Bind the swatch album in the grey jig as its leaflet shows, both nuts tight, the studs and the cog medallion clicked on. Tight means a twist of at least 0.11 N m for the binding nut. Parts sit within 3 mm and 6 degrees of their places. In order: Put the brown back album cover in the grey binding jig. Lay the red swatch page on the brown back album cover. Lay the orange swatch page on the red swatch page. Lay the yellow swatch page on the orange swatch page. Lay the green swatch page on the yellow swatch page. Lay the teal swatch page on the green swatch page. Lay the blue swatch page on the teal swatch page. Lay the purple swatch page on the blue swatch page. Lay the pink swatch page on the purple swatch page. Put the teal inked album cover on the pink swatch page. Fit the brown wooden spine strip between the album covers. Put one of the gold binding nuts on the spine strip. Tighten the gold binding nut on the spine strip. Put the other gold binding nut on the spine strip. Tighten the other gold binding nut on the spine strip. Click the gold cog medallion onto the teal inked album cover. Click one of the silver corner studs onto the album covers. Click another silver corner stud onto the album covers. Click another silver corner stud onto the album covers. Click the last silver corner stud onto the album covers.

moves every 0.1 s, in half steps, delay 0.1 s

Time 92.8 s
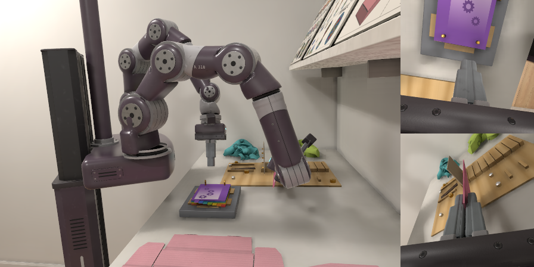C509 R559562481515519597583551477006e524489438 L507565498495597475402500520000e472454535

R409506444514502580500
R407508443513502581500
R405506442513500581500
R406506447512500576500
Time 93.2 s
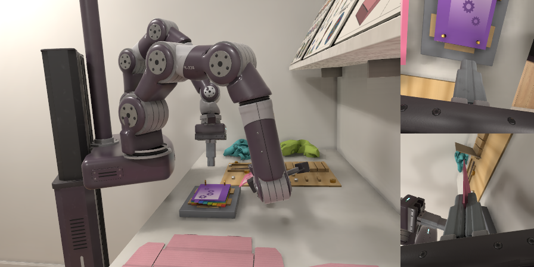C509 R540563469508517598539590482006e518489425 L507565498495597475402500520000e472454535

R400510463510500563500
R396512484507500548500
R409510502504498527500
R430508515
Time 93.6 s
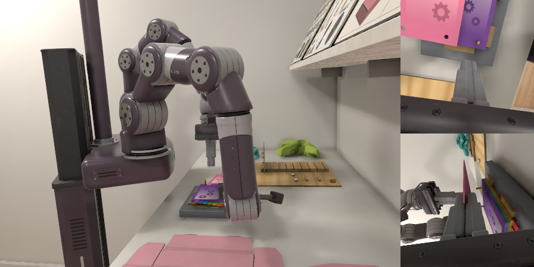C509 R519566461504512599499599488006e510492414 L507564498495597475402500520000e472454535

R453508515
R470506511
R482506506
R490506502
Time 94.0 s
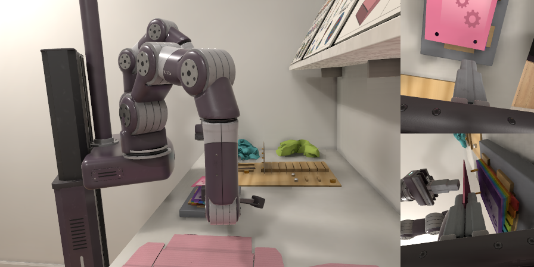C509 R511568464503512599498599488006e505493411 L507564498495597475402500520000e472454535

hold
hold
hold
R497502503
R495508503
